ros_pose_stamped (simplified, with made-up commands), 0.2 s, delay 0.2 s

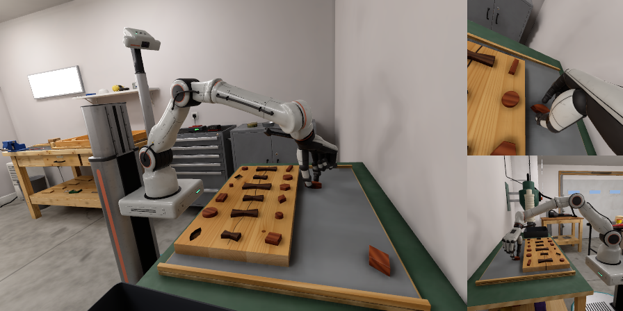R 735 -28 43, 2 5 -100, 47 88 5, 17, tips 22 39 176, 22 93 178, 9 62 105, -14 57 93, -30 55 84. Base. Camera 727 -876 369, -31 92 -25, 95 29 -10
pose: {position: {x: 0.7348, y: -0.0278, z: 0.0430}, orientation: {x: 0.245, y: 0.969, z: 0.027, w: 0.005}}
gripper: {position: 0.0165}
thumb: {thumb_x: 0.0216, thumb_y: 0.0393, thumb_z: 0.1762}
index: {index_x: 0.0221, index_y: 0.0926, index_z: 0.1778}
middle: {middle_x: 0.0087, middle_y: 0.0617, middle_z: 0.1046}
ring: {ring_x: -0.0142, ring_y: 0.0573, ring_z: 0.0932}
little: {little_x: -0.0300, little_y: 0.0554, little_z: 0.0841}
base: {forward: 0.0000, left: 0.0000, turn_left: 0.000}

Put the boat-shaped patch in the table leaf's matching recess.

pose: {position: {x: 0.7344, y: -0.0276, z: 0.0399}, orientation: {x: 0.245, y: 0.969, z: 0.027, w: 0.005}}
gripper: {position: 0.0141}
thumb: {thumb_x: 0.0216, thumb_y: 0.0423, thumb_z: 0.1761}
index: {index_x: 0.0220, index_y: 0.0897, index_z: 0.1772}
middle: {middle_x: 0.0087, middle_y: 0.0616, middle_z: 0.1041}
ring: {ring_x: -0.0138, ring_y: 0.0573, ring_z: 0.0922}
little: {little_x: -0.0302, little_y: 0.0554, little_z: 0.0835}
